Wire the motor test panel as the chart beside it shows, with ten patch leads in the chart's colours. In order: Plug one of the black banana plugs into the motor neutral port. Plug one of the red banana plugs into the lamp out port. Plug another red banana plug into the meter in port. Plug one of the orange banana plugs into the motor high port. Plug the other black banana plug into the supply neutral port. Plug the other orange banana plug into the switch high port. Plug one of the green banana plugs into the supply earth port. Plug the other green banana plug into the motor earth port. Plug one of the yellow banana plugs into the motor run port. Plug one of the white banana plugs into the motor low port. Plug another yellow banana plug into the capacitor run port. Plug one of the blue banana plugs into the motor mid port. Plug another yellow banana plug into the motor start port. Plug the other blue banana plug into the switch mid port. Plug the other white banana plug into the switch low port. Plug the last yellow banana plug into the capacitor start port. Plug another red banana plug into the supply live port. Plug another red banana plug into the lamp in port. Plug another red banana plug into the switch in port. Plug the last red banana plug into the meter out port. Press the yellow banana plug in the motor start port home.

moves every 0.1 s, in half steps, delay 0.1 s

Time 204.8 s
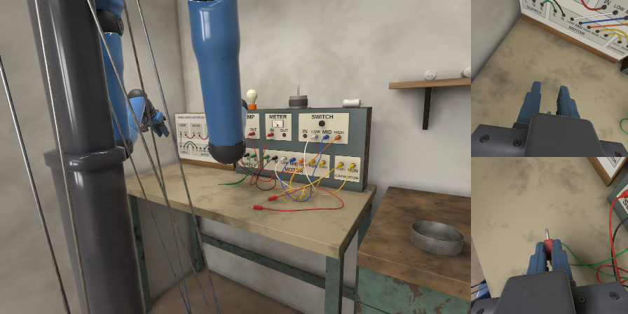C513 R481561523467581549583500556012e492537419 L413544558522574564594500467027e403539451

R515470532500548500500
R515470532500550500500
R516470530500550500500
R516470530500550500500
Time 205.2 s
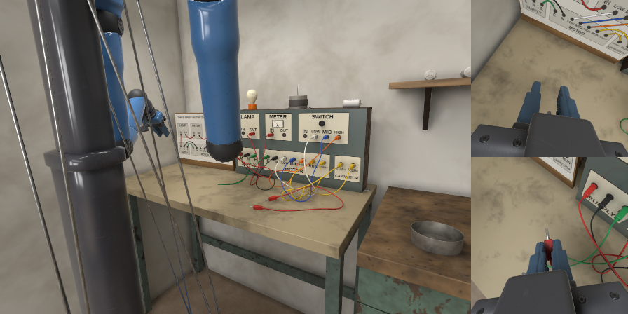C513 R484555531488581557598500521012e490536422 L413544558522574564594500467027e403539451

R516472530500548500500
R516470530500548500500
R516470530500550500500
R517472533500550500500
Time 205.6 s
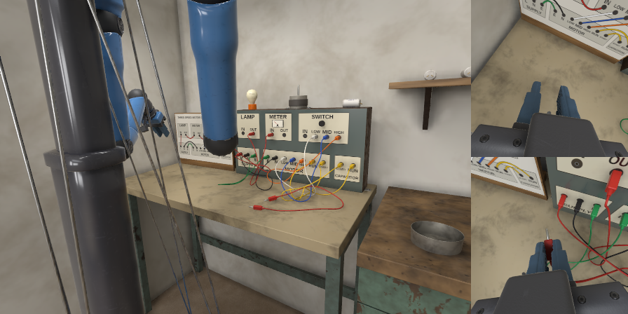C513 R488548537510581558599500483012e487533430 L413544558522574564594500467027e403539451

R520474536500548500500
R528484545500544500500
R534496553500536500500
R536510551500522500500
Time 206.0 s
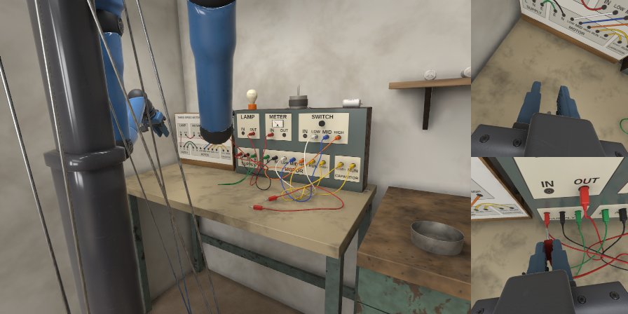C513 R493543546530581550586500449012e484526443 L413544558522574564594500467027e403539451

R532520544
R524518531
R515510518
R505504506
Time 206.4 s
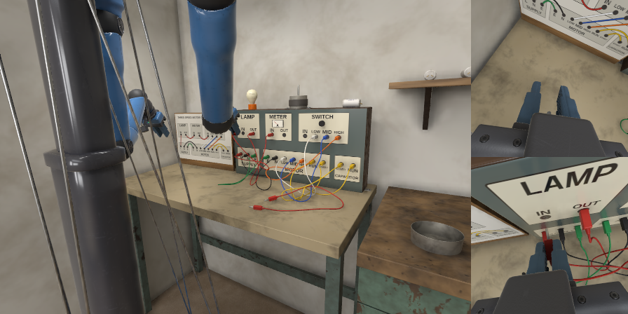C513 R500546556535581547580500440012e485520452 L413544558522574564594500467027e403539451

R499500502
hold
R500500500
hold
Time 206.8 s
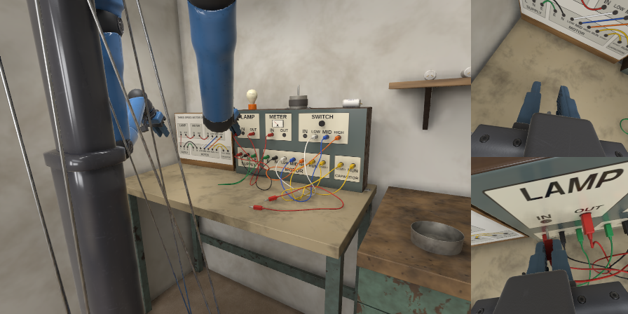C513 R500547557535581547581500441012e485520452 L413544558522574564594500467027e403539451

hold
R505498504
R508498509503502499500
R510498514
R512500516
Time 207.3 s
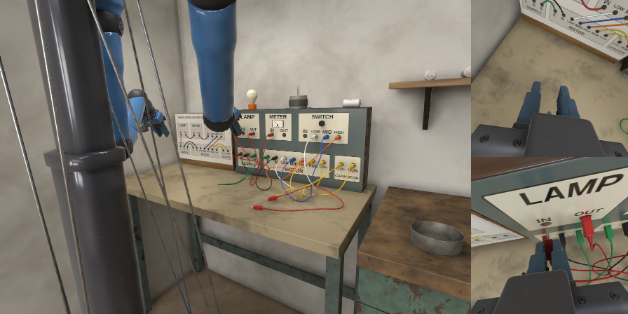C513 R501547558535580548580500440012e486519453 L413544558522574564594500467027e403539451

R514500517
R514500517
R515500519
R516500522
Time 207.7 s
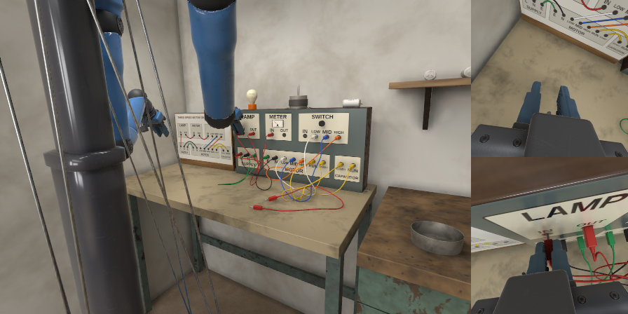C513 R504547561536581547580500440012e487517456 L413544558522574564594500467027e403539451

R519500525
R523500528
hold
R515500519
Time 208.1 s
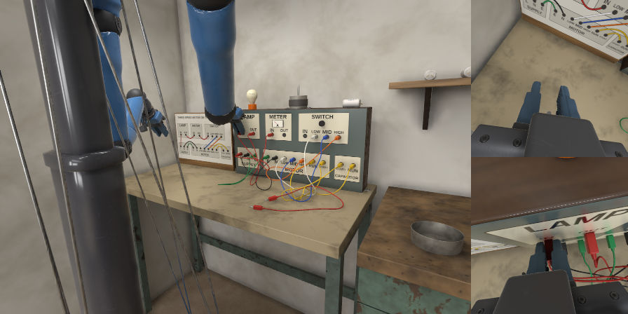C513 R505547563535582546580499440012e487514458 L412544557522573564594500467027e403539451

R507500511
R502500501
R501500498
hold
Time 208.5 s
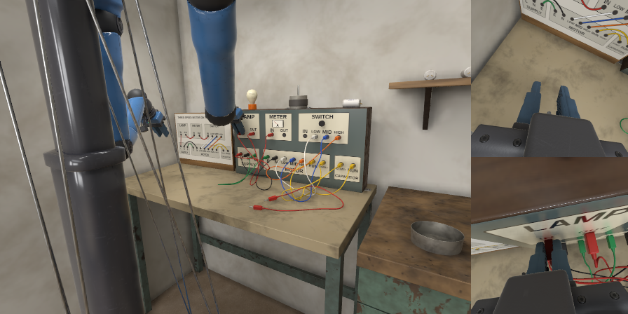C513 R505547563535581547580500440012e487516457 L413544558522574564594500467027e403539451

hold
R502500501503500499515
R501498498 L498498499497500501500
R496492492500500500500
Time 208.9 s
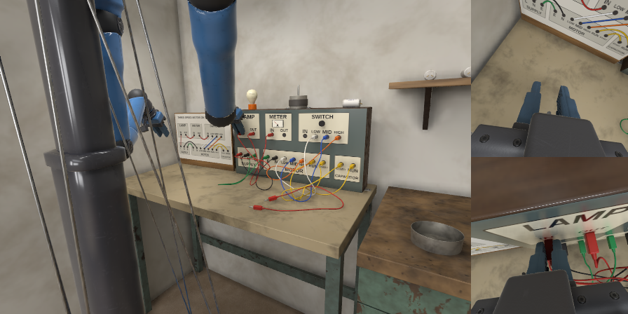C513 R505547563535580548580500440012e487516456 L413544558522574564594500467027e404539451

R488480484
R475464467
R464454449501498498500
R457460432501490498500
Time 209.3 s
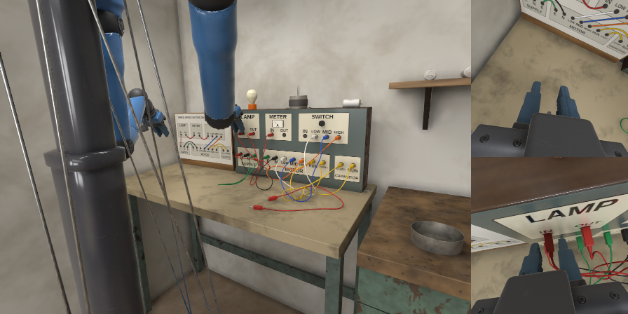C513 R502543559535580548580500440027e486518454 L413544558522575563594500467027e403540452

R455476418500478500500
R470498421500464500500
R488518431503454499500 L503500499
R499526439503450499500
